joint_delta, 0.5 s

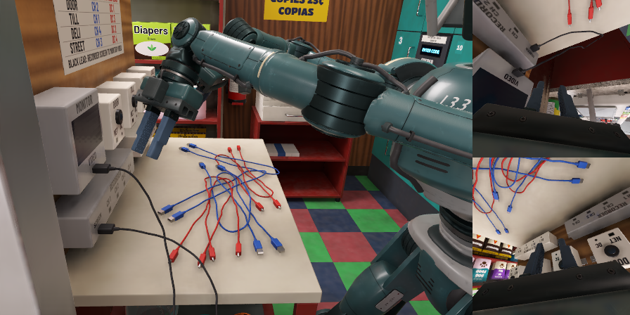R joints 106 48 -88 101 -111 94 -105, 556 -268 249, 51 -24 -82, 42 91 -1, 30. L joints 103 -10 -89 40 -115 103 -85, 619 22 245, 37 42 -83, -76 65 -1, 29. Torso joints 402. Base. Camera 506 564 456, -7 -92 -38, -100 6 4

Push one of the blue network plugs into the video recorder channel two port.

R500501500500500499500500 L500499500498500500499500 B500434501
